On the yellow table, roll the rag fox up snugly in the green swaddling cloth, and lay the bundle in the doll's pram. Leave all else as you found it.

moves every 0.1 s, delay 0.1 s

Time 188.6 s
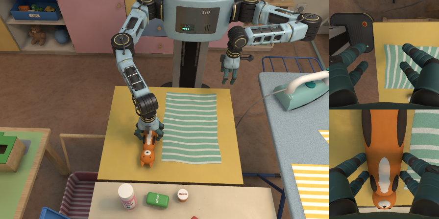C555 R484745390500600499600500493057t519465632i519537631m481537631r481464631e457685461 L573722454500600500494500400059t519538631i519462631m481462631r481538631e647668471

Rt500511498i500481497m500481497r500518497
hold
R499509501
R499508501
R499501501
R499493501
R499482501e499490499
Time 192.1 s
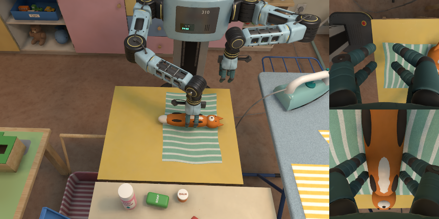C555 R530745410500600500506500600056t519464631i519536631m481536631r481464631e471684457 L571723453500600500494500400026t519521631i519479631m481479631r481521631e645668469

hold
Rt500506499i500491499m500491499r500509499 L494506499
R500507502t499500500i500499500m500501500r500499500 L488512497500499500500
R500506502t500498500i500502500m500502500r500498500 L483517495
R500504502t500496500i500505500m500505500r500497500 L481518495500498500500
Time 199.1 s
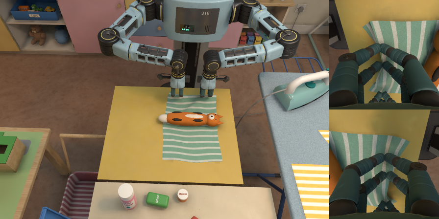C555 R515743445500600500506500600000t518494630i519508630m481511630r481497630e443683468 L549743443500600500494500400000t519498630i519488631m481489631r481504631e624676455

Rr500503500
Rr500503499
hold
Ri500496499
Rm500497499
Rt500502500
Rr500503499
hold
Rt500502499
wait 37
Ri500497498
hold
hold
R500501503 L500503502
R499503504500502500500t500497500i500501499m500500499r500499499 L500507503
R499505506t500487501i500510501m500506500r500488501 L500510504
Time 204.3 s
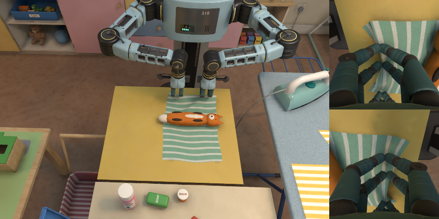C555 R515743445500600500507500600000t518495630i519508630m481511630r481497630e443683468 L549743443500600500494500400000t519498630i519488631m481489631r481504631e624676455

R499506506500503500500t500481501i500517501m500511501r500481501 L501511504
R499506506500503500500t500484501m500511501r500482501 L501511504
R499505506500503500500t500491500 L501511504
R499505506500503500500i500504500r500494500 L500511504
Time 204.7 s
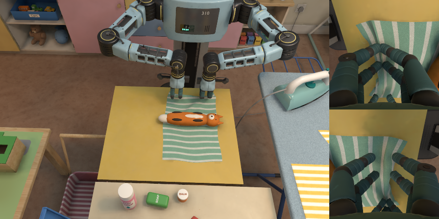C555 R515745447500600500510500599030t518477631i519522631m481520631r481481631e442684468 L550747444501600500494500400000t519498630i519488631m481489631r481504631e624677454

R499505506500503500500i500501500 L500511504
R499504505t500501500
Ri500499500
hold
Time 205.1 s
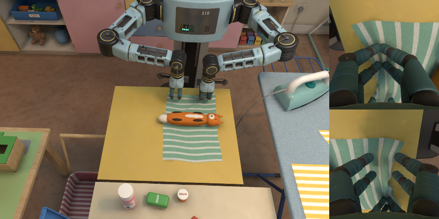C555 R515747448500600500513500599033t518476631i519524631m481523631r481477631e442685469 L550750445500600500494500400000t519498630i519488631m481489631r481504631e623679454

Rt500501500
Ri500499500
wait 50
R501504496500505500500
R501509492500509500500
R501515492500509500500 L500500501
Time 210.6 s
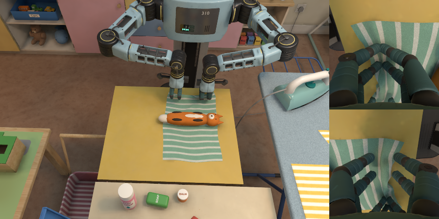C555 R515747448500600501516499599030t518477631i519523631m481523631r481477631e442685469 L550750445500600500494500400000t519498630i519488631m481489631r481504631e623679454

R501517496e504504498
R501513499
Rt500505500i500495500m500495500r500505500
hold
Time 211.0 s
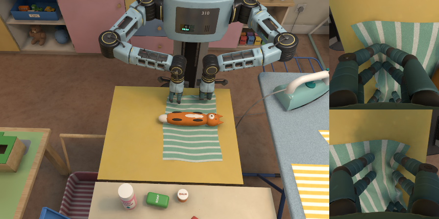C555 R515751446500600501522499598030t518477631i519523631m481523631r481477631e443686468 L549750445500600500494500400000t519498630i519488631m481489631r481504631e623679454

R500504500t500505500i500495500r500505500
R499504499t500505500i500495500m500496500r500505500
R499504499t500505500i500495500m500496500r500505500
Rt500505500i500495500m500496500r500505500
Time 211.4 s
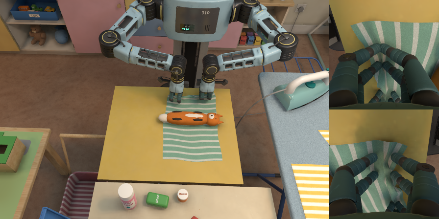C555 R515751445500600500522500598020t518482631i519518631m481518631r481482631e443686468 L550751445500600500494500400000t519498630i519488631m481489631r481504631e623679454

R500504500t500504500i500495500m500496500r500505500
R500504500t500504500i500496500m500496500r500505500
Rt500504500i500496500r500504500
R499503500t500504500i500496500m500499500r500504500
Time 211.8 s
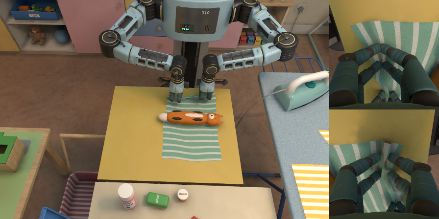C555 R515751445500600500522500598008t518488631i519512631m481513630r481488631e443686468 L550750445500600500494500400000t519498630i519488631m481489631r481504631e623679454

R499503500t500504500i500496500m500502500r500504500
Rt500504501i500496501m500503501
Rt500504501i500496501r500504501
R500503501t500502500i500496500r500504500
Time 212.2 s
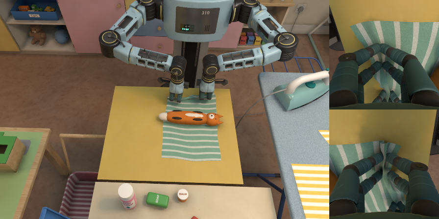C555 R515751444500600500522500598001t518492631i519509631m481514630r481491631e443686468 L550750445500600500494500400000t519498630i519488631m481489631r481504631e623679454

R500503501500499500500t500499499i500500499r500505500 L500499500
R500496501500496500500i500500499r500505500 L500494499
R500487500500492499500r500505500 L500488496
R501477499500488499500t500503499i500496499m500496499r500503498 L500480494
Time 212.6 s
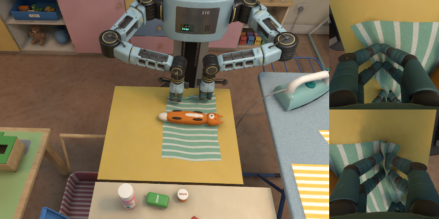C555 R515751444500600500521500598001t518492631i519509631m481515631r481496631e443686468 L550750445500600500494500400000t519498630i519488631m481489631r481504631e623679454

R502472498500487500500t500508497i500487495m500487495r500511494 L500477493
R501479498500490500500t500514493i500479489m500479490r500517488 L499481494m500525487
R501488499t500516492i500477486m500477488r500520486
R500496500m500478489r500520487
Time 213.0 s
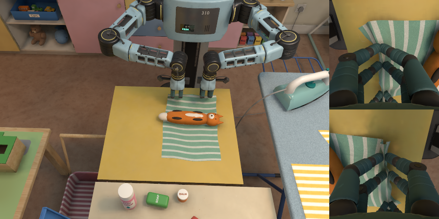C555 R515744444500600500508500600000t518492631i519508631m481513630r481498630e443683468 L549744442500600500494500400000t519498630i519488631m481489631r481504632e624676454

Ri500477487
hold
hold
hold
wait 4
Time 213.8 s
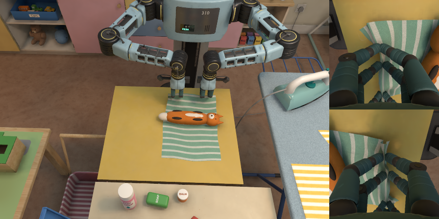C555 R515743443500600501506499600000t518492631i519508631m481513630r481498630e443682468 L549743442500600500494500400000t519498630i519488631m481489631r481504632e624676454

hold
hold
hold
hold
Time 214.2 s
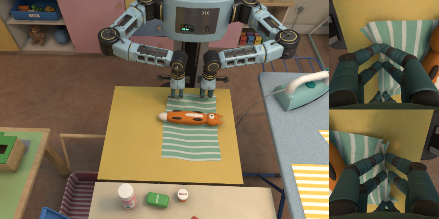C555 R515743443500600501506499600000t518492631i519508631m481513630r481498630e443682468 L549743442500600500494500400000t519498630i519488631m481489631r481504632e624676454

hold
hold
hold
hold
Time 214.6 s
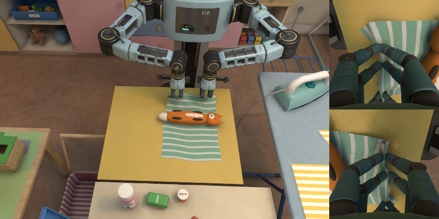C555 R515743443500600501506499600000t518492631i519508631m481513631r481498629e443682468 L549743442500600500494500400000t519498630i519488631m481489631r481504632e624676454

hold
hold
hold
hold
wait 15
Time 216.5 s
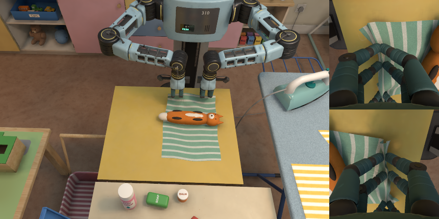C555 R515743443500600501506499600000t518493630i519508631m481513631r481499629e443682468 L549743442500600500494500400000t519498630i519488631m481489631r481504632e624676454

hold
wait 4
R500485490488500501500 L500486490489500501500
R499472479477500502500 L499473478478500501500
R498467467470500502500 L498467465471500502500
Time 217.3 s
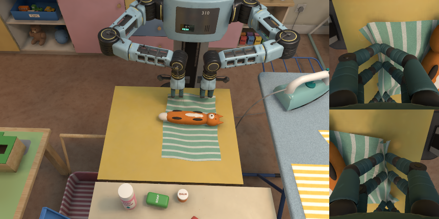C555 R515741441500600494506506600000t518493630i519508631m481513631r481499629e443680468 L549741440500600494494494400000t519498630i519488631m481489631r481505632e624673455

R497471460470500502500 L497471459470500502500e501480503
R497481454472500501500 L497481454472500502500
R497491451474500501500 L497490451473500502500
R497499451475500502500 L497499451475500502500
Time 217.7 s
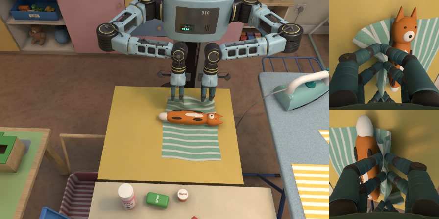C555 R514732427498593462506538592000t518493630i519508631m481513631r481499629e442677468 L548732425498592462494462408000t519498630i519488631m481490631r481505632e624668455

R497505452476500502500e506504496 L497504452476500501500
R497509455478500502500e505507496 L497509455478500501500
R497511457480500501500e505508496 L498511457480500501500
R497511459485500500500 L498511459485500501500
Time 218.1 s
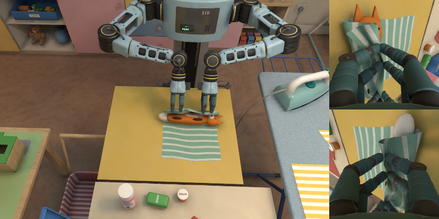C555 R514733412496581442505558581000t519493630i519508631m481513631r481499629e444678467 L547733410497581442495441419000t519498630i519488631m481491631r481505632e622670455

R498509461489499500500t500515493 L498509460490500501500t500487492i500523488m500522488
R497507462t500509495i500484491m500484492r500511493 L498508462494500501500t500494495i500516492m500515492r500484490e490506496
R497506463496500500500t500497499i500499498m500496498r500495500 L499506463496500500500t500509500i500503498m500502498r500500497
R497505465497500500500t500489500i500510500m500505500r500483502 L498505466t500518500i500494500m500491500r500512499
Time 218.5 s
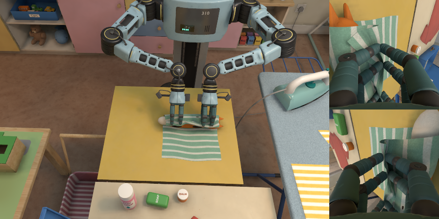C555 R513736398496573431505569572000t519493631i519508631m481513631r481499629e446680466 L546736396496572431496431428000t519499630i519488631m481491630r481506632e619673453

R497506467t500488501i500512500m500507500r500482502 L499505467498500500500t500518501i500492501m500489501r500514500
R497504468i500512501m500510501r500484501 L498503467m500489502r500513501
R497502468498500501500t500496501i500506501m500510502r500493501 L498501468498500501500i500494501m500492501r500507500
R497490474494500501500t500499500i500502500 L498489474495500500500i500496501m500494501r500502500
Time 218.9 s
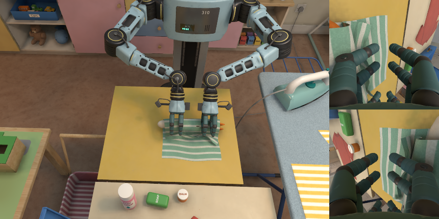C555 R512736387496571430505570571020t519482631i519517631m481515630r481483631e450681464 L546736385496571429496429429017t519517631i519483631m481483631r481517631e615675452

R498476486489500502500m500507501 L499474486490500500500
R500468509481500502500m500503500r500501500 L501467510482500501500i500499500m500499500
R502470531474500503500m500498500 L503470531474500501500i500501500m500502500e517493505
R503479545469500502500 L504479545469500502500e513497504
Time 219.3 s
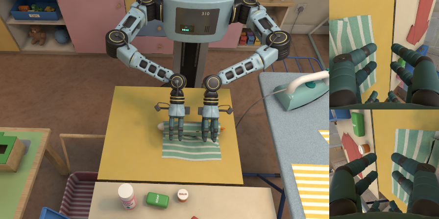C555 R511730381495564424504577564023t519481631i519519631m481523631r481480631e450680463 L545730379496564423496423436022t519519631i519480631m481478631r481519631e615674452

R504486549467500502500 L501487550467500503500e490476501
R503492539474500500500m500498500 L501492539474500503500e478466500
R502496524 Le479470500
L502498509
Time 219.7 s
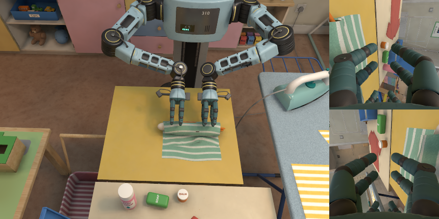C555 R512724395494535406502594535023t519480631i519519631m481520631r481481631e445683466 L546724393494534406498406466021t519519631i519481631m481480631r481519631e615667453

hold
hold
L501500501
hold
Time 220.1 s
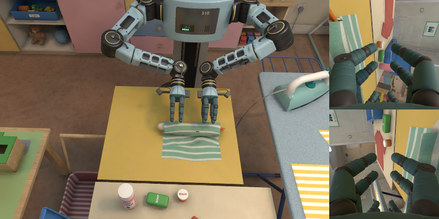C555 R513723397494530405502595530023t519480631i519519631m481519631r481481631e445684467 L546723395495529405498404471021t519519631i519481631m481481631r481519631e612664453

hold
R500499502
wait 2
R499499501
hold
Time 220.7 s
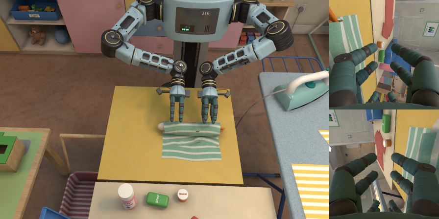C555 R513723397494530405502595530023t519480631i519519631m481519631r481481631e445684467 L546723395495529405498404471021t519519631i519481631m481481631r481519631e612664453

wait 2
Lt500498500m500501500
Lt500489502i500504501m500501503r500499503
Lt500471499i500505505m500505506r500495506
Lt500455491i500507507m500507507r500492508
